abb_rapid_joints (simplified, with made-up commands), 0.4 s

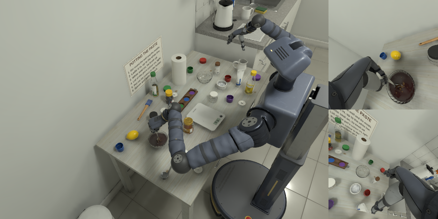R joints 16 80 16 119 73 -93 35, 440 -440 1108, 0 0 -100, 98 -21 0, 96, tips 15 -12 123, 21 106 124, 4 106 125, -13 107 122, -28 104 102. L joints 58 48 -67 106 28 -95 88, 577 286 890, 5 6 -100, -78 -62 -8, 0, tips 16 -40 123, 17 -50 125, 7 -45 63, -10 -43 56, -22 -42 51. Torso joints 678. Base. Camera -18 872 1957, 45 -51 -73, -80 -59 -7
T_ROB_R: MoveAbsJ [15.7,80.1,16.1,119.1,73.2,-93.4,35.5], v10, fine, tool0;
T_ROB_R: g_MoveTo 96.0;
T_ROB_R: Set_thumb [15.0,-12.1,123.1];
T_ROB_R: Set_index [21.1,105.7,124.2];
T_ROB_R: Set_middle [4.0,106.4,125.3];
T_ROB_R: Set_ring [-12.5,106.7,121.6];
T_ROB_R: Set_little [-28.2,104.4,102.2];
T_ROB_L: MoveAbsJ [58.4,47.8,-67.3,105.9,27.8,-94.8,87.9], v10, fine, tool0;
T_ROB_L: g_MoveTo 0.0;
T_ROB_L: Set_thumb [15.5,-39.5,123.1];
T_ROB_L: Set_index [16.9,-50.1,124.8];
T_ROB_L: Set_middle [6.5,-44.9,62.9];
T_ROB_L: Set_ring [-9.8,-43.0,56.1];
T_ROB_L: Set_little [-22.3,-41.5,50.7];
Set_torso [678.3];
Set_base [0.0,0.0,0.0];

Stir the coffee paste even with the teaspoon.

T_ROB_R: MoveAbsJ [15.6,80.1,16.2,119.1,73.2,-93.4,35.4], v10, fine, tool0;
T_ROB_R: Set_thumb [14.9,-12.0,123.1];
T_ROB_R: Set_index [21.1,105.6,124.3];
T_ROB_R: Set_ring [-12.6,106.7,121.6];
T_ROB_L: MoveAbsJ [56.8,48.2,-64.7,106.5,30.0,-91.5,90.3], v40, fine, tool0;
T_ROB_L: Set_thumb [22.0,-69.5,107.2];
T_ROB_L: Set_index [22.9,-23.0,109.6];
T_ROB_L: Set_middle [6.5,-44.7,62.8];
T_ROB_L: Set_ring [-9.9,-43.1,56.0];
T_ROB_L: Set_little [-22.0,-41.5,50.7];
